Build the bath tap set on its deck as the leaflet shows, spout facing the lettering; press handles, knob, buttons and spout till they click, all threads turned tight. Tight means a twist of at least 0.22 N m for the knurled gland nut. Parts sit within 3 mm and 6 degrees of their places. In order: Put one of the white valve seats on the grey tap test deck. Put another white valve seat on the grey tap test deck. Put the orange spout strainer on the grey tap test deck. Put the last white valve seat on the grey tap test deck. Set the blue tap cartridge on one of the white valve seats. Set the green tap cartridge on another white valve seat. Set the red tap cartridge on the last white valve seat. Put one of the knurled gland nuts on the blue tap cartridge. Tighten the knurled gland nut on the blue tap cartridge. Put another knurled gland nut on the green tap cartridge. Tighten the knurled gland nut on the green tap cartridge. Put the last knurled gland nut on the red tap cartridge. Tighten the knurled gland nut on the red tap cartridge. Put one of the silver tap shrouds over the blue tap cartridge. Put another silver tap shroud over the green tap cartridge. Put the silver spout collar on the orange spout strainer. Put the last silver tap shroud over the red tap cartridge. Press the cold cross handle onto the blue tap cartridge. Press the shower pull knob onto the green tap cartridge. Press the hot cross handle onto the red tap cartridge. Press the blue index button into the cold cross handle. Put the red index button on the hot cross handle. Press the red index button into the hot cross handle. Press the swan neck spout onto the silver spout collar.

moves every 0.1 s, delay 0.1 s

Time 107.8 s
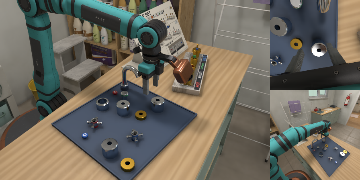C535 R510643444500600501557499582059

R473531461500488500500
R484533477
R492524491
hold
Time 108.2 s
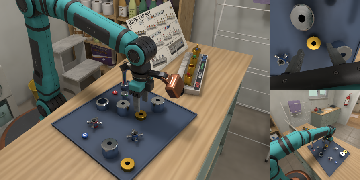C535 R502652431500600501545499589059

R498504500499500500500
hold
hold
hold
hold
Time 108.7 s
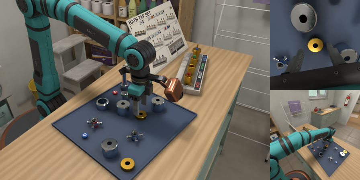C535 R501655431500600500545500589059

hold
R500499502
hold
hold
R499498502
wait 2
R500508501
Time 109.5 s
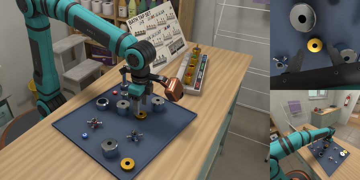C535 R502655431500600500545500589059

R501518500
R501524500
R500522500
R499514501
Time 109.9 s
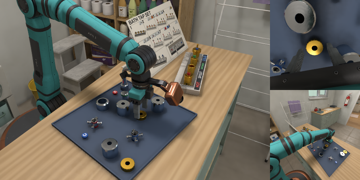C535 R502660431500600500545500589059

hold
hold
hold
hold
R499498501500500500460
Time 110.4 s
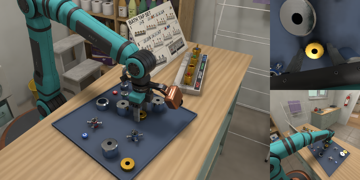C535 R502663431500600500545500589059

R499498501500500500460
R499498501500500500460
R499499501500500500490
R499499501500500500490
R499499501500500500490
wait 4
R500485501
R501470504500498500500
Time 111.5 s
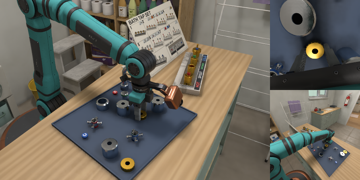C535 R502663431500600501545500589044

R509453514499493500500
R517445526499486500500
R529451542500474500500
R538462554500464500500
